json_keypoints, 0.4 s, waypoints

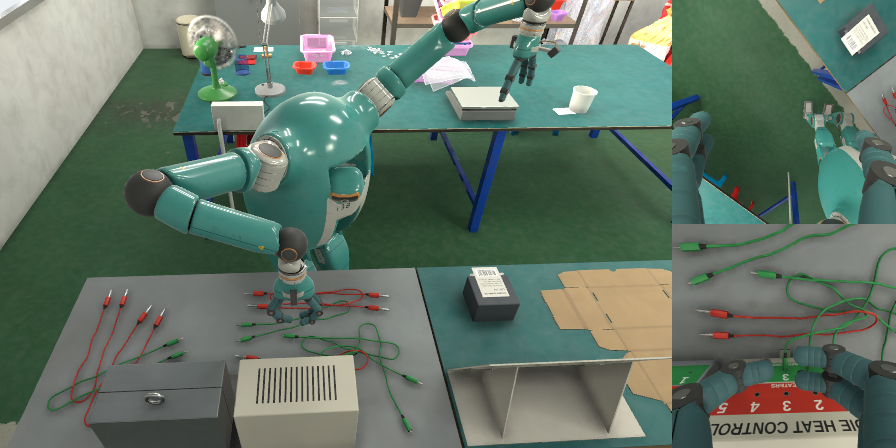R 309 -403 165, 6 -5 -100, 69 72 1, 16, tips 0 -17 129, 12 16 131, -12 16 130. L 398 382 521, 0 0 -100, 0 -100 0, 126, tips 0 75 145, 12 -74 147, -12 -74 147. Base. Camera 811 -860 1052, -49 58 -65, 75 66 2
{"right": {"points": [301.4, -397.1, 284.5, 296.8, -415.6, 164.6, 321.7, -389.8, 165.0], "thumb": [0.0, -17.1, 129.3], "index": [11.5, 15.6, 130.7], "middle": [-11.5, 16.2, 130.3]}, "left": {"points": [397.7, 382.3, 641.4, 397.9, 309.2, 521.4, 397.9, 455.3, 521.3], "thumb": [0.0, 75.1, 145.4], "index": [11.5, -74.1, 146.5], "middle": [-11.5, -74.1, 146.5]}, "base": [0.0, 0.0, 0.000]}

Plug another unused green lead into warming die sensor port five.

{"right": {"points": [301.8, -397.3, 284.3, 297.0, -415.8, 164.5, 322.1, -389.7, 164.9], "thumb": [0.0, -17.0, 129.3], "index": [11.5, 15.4, 130.5], "middle": [-11.5, 16.6, 129.9]}, "left": {"points": [397.2, 382.5, 641.7, 397.5, 309.3, 521.8, 397.5, 455.4, 521.7]}, "base": [-4.6, -4.5, -0.015]}
